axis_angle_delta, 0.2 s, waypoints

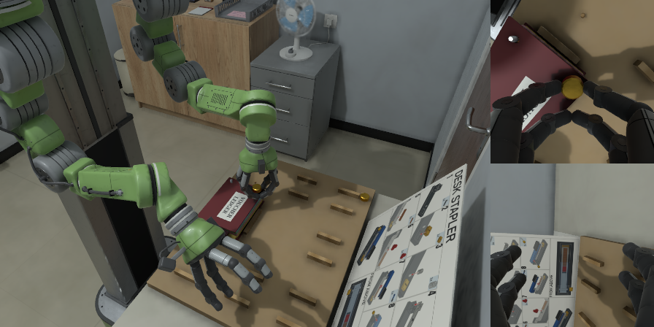R 549 -241 1019, 81 -14 -57, -58 -10 -81, 114, tips 18 -65 147, 18 65 147, -18 65 147, -18 -65 146. L 426 68 945, 0 1 -100, 78 63 0, 21, tips 19 18 146, 18 -18 147, -18 -7 143, -18 7 143. Base. Camera 744 -540 1619, -39 66 -64, 87 49 -3

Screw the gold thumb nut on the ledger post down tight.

right position: 0.0 0.0 0.0; thumb: 0.0 -0.1 0.0; index: 0.0 -0.1 0.0; middle: 0.0 0.0 0.0; ring: 0.0 0.0 0.0
left position: -0.8 -0.4 0.0; rotation: -0.01 0.02 -1.00 30.0; gripper: 0.6; thumb: -0.1 -0.9 -0.3; index: 0.0 1.4 -0.5; middle: 0.0 0.1 0.0; ring: 0.0 -0.1 0.0
base: 0.0 0.0 0.0
